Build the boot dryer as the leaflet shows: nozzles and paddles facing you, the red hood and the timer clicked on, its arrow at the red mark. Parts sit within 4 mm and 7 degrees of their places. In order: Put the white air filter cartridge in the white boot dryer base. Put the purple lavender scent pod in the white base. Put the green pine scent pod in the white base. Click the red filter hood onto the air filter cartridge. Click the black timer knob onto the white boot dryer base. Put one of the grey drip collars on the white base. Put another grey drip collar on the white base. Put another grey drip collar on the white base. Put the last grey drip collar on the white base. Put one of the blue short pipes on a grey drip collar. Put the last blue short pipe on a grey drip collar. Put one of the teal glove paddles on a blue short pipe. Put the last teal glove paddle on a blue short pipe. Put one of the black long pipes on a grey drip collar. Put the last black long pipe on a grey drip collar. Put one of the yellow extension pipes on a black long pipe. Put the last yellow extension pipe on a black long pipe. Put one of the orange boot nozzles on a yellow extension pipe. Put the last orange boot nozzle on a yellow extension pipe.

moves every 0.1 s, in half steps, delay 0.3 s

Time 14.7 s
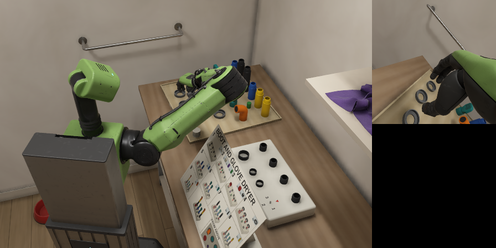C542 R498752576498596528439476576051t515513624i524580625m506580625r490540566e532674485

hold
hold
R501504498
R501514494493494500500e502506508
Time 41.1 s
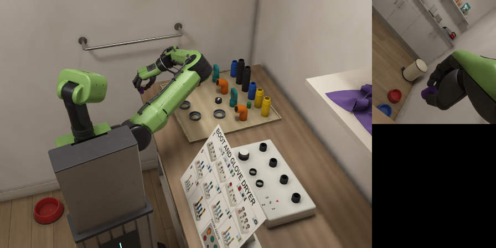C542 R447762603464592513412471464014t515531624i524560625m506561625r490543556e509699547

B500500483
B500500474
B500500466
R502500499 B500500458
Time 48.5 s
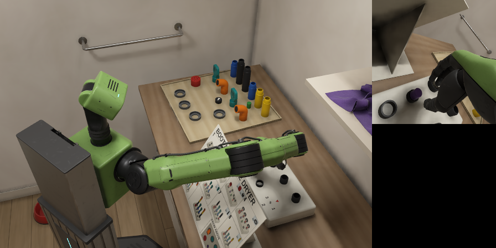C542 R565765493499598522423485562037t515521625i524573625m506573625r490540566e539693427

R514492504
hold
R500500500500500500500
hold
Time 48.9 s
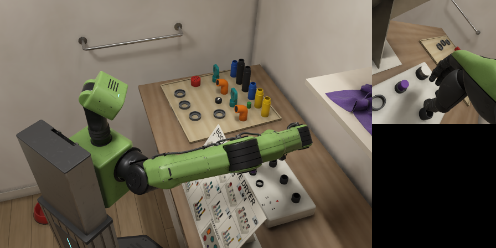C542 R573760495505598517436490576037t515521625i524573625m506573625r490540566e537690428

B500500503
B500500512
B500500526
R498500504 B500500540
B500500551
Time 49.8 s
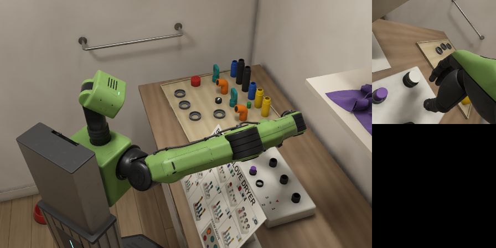C542 R569760512504598518428490569037t515521625i524573625m506573625r490540566e540690441

B500500574
B500500571
B500500565
B500500557
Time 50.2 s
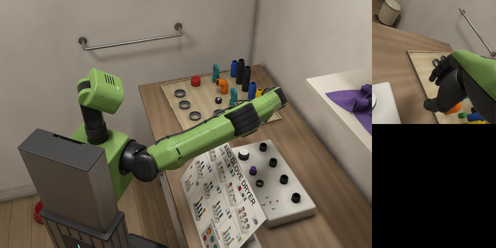C542 R554760542500598518415491552037t515521625i524573625m506573625r490540566e541690467

B500500547
B500500536
B500500523
R501500498 B500500510
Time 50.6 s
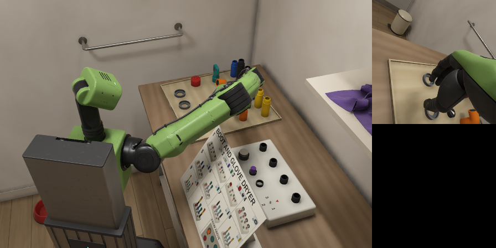C542 R534760567496598517406491533037t515521625i524573625m506573625r490540566e537690491

R504500498
hold
hold
hold
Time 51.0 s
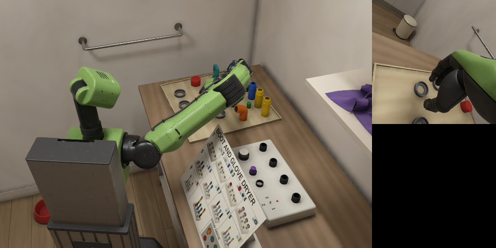C542 R525760575495598517404491526037t515521625i524573625m506573625r490540566e534690500

R515494514502508497500
R532490528503518492500
R547486538504526491500
R554484545505532489500
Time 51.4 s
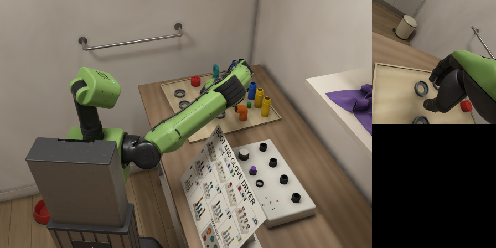C542 R526760575495598517404490526037t515521625i524573625m506573625r490540566e534690499

R558484547505534489500
R559484545505536489500
R557486544504536491500
R555490543504536491500
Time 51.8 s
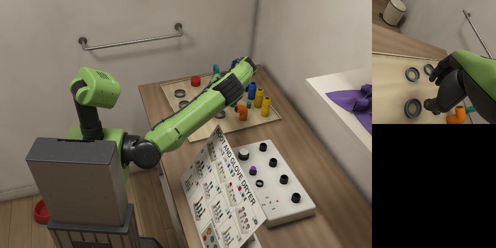C542 R536757583505598520410496543037t515521625i524573625m506573625r490540566e533689501

R554492542504536491500
R554496542505536492500
R551504538504536493500
R551510536503536495500
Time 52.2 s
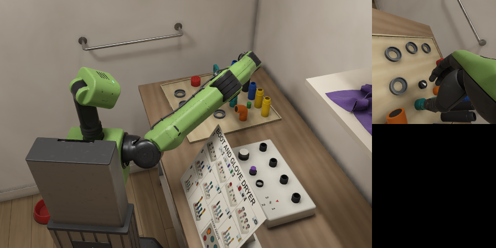C542 R549754592517597519425500566037t515521625i524573625m506573625r490540566e531690506

R549520534503536495500
R547532531505536496500
R545550527505536496500
R541566522502536497500
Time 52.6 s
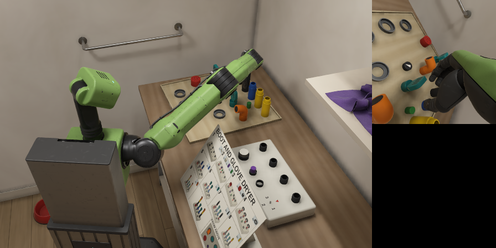C542 R561755600527595515446502584037t515521625i524573625m506573625r490540566e529692513

R527576513501530498500
R513578506501524498500
R506564502501518498500
R500546500500512500500
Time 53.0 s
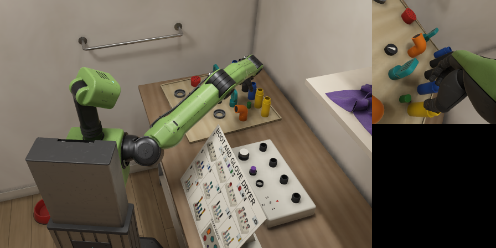C542 R571765606532594509471500596037t515521625i524573625m506573625r490540566e528699520

R498524499
hold
R500500500
hold
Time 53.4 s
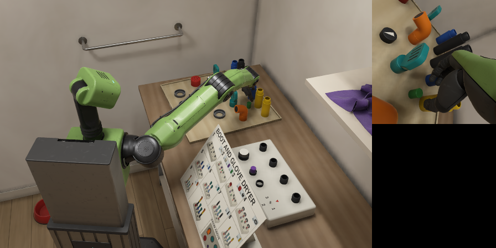C542 R573779606533594505485500599037t515521625i524573625m506573625r490540566e528705523

R499502502500500500500
R499514502500504500500
R499526502500508500500t500506500i500496500m500496500
R501532503501508498500t500507500i500495500m500495500
R501530503501508498500t500507500i500495500m500495500
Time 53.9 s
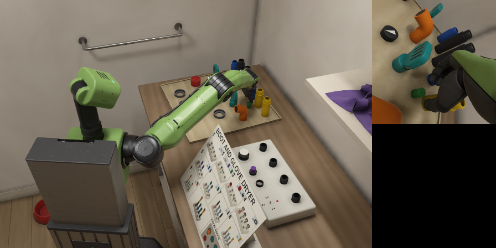C542 R573780606534594505486500599037t515521625i524573625m506573625r490540566e528705524

R499524502500506500500t500506500i500495500m500495500
R500516500500504500500t500505500i500495500m500495500
R500510500500502500500t500505500i500495500m500495500
Rt500505500i500495500m500495500
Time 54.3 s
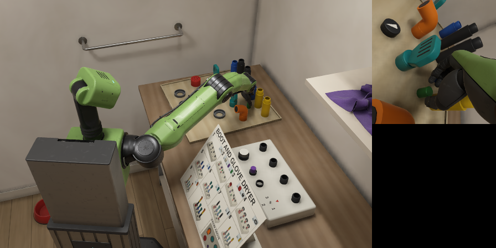C542 R573787607534594503491500600026t515527625i524568625m506568625r490540566e527708526

Rt500501500i500497500m500499500
Rt501506498i499499499m500498499
Rt501510497i499497499m500497498r500500498
Rt502513495i499495498m500495497r500500497
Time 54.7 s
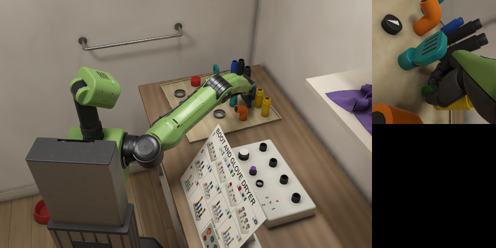C542 R573789607534594502494500600016t515531625i524563626m506563626r490540566e527709527

R500494500t501512496r500500497
R498472499500494500500i499494498m499494498r500500497
R498448499500486500500r500500497
R493430493499476497500
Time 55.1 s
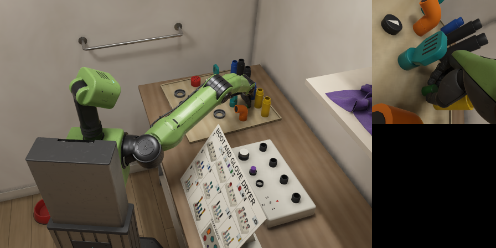C542 R573789607534594502494500600015t515533624i524563625m507563625r490540564e527709527

R483424489499468497500m500494498r500501497
R477430485499466497500
R472440481498466499500
R466452483498466499500r500501498
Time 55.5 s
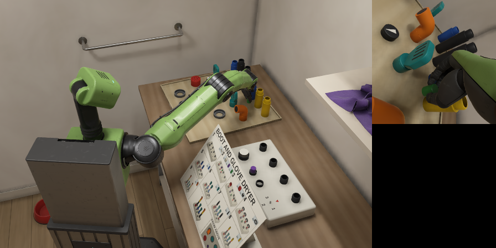C542 R572779606535594506483500599014t515533624i524563625m506563625r490540560e528704523

R462460482498466499500
R458466480498466499500
R454472479498464499500
R450480477498464499500
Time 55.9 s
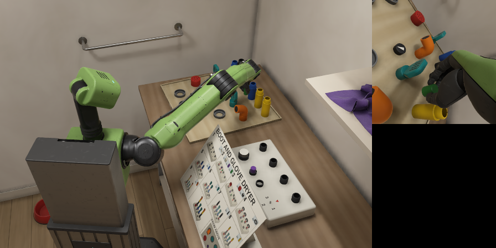C542 R566766603534593514458501591014t515533624i524563625m506563625r490542558e530697516

R448484478497466501500
R446488477499466502500
R443490474499466502500
R442494472499466502500
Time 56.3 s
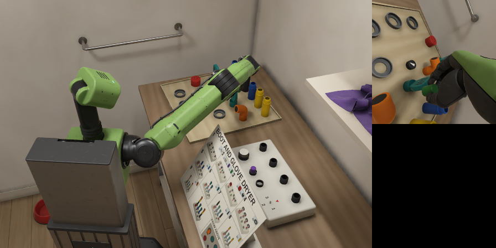C542 R556760599530593522435503576014t515533624i524563625m506563625r490542556e531692510

R439498470499466502500
R437502468496464502500
R435504467496464502500
R433508463498466503500
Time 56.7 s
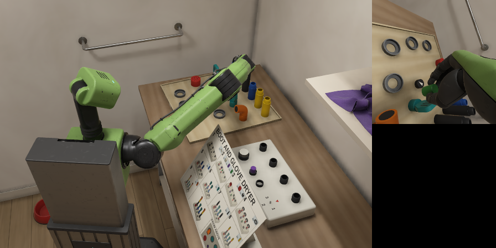C542 R544758594523593528418503557014t515533624i524563625m506563625r490542556e531688505

R433510461497466505500
R435510457495468504500
R438510460495470504500
R448510463495476504500
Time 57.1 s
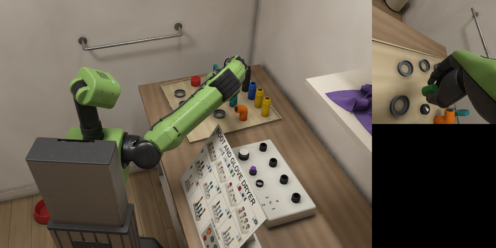C542 R529759587514594532406503533014t515533624i524563625m506563625r490542556e531686502

R460508469495482504500
R479506481498490503500
hold
hold
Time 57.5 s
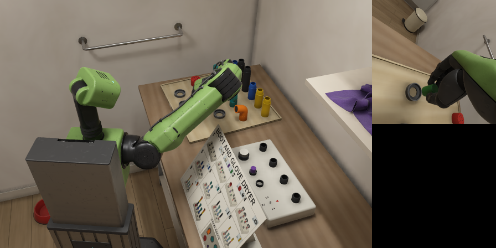C542 R515761579504595530401500511014t515533624i524563625m506563625r490542556e530684500

hold
B500500498
B500500490
B500500478
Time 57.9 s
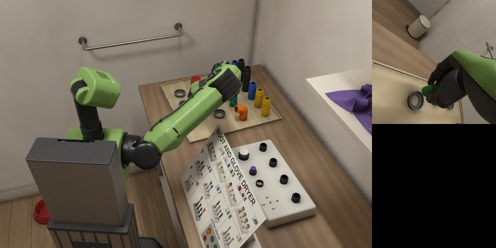C542 R512762576501596529400499507014t515533624i524563625m506563625r490542556e530684500

Rt500511497i499493498r500501499 B500500466
B500500455
B500500446
B500500439
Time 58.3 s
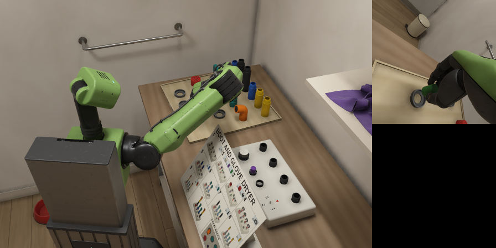C542 R516762574502596529400499510014t515533624i524563625m506563625r490542556e531684497

R503498499 B500500433
B500500428
R500500500 B500500424
B500500422
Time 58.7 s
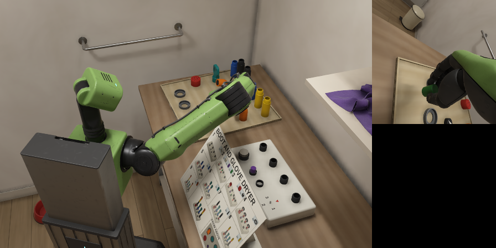C542 R533762557507596529403499526014t514533624i524562625m506563625r490543556e536684479

B500500423
B500500426
B500500429
B500500434
